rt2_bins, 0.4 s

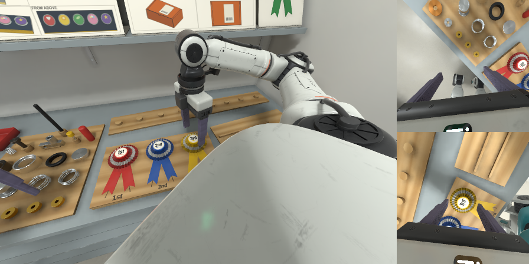R 336 -308 78, 0 0 -100, -95 32 0, 90. L 441 139 132, 0 0 -100, 30 -95 0, 128. Base. Head -52 46. Camera 120 -63 416, 43 -55 -72, -78 -62 0

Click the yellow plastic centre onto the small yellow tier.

0 128 119 149 128 128 180 76 128 128 128 128 128 128 0 128 128 128 128 128
